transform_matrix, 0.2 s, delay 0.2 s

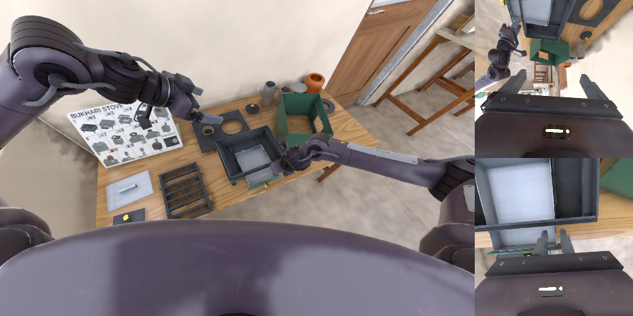R 454 -162 120, 29 13 -95, 42 -91 1, 24. L 471 103 464, 47 -57 -67, 82 56 10, 110. Base. Camera 122 3 775, 50 2 -87, 4 -100 0
right matrix: 0.861 0.416 0.293 0.454 0.396 -0.909 0.127 -0.162 0.319 0.007 -0.948 0.120; gripper: 0.024
left matrix: -0.322 0.820 0.472 0.471 0.598 0.563 -0.570 0.103 -0.734 0.099 -0.672 0.464; gripper: 0.110
base: 0.000 0.000 0.000

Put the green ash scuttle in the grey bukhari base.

right matrix: 0.861 0.416 0.292 0.394 0.397 -0.909 0.125 -0.144 0.317 0.008 -0.948 0.133; gripper: 0.000
left matrix: -0.322 0.820 0.473 0.471 0.599 0.563 -0.569 0.103 -0.733 0.100 -0.672 0.464
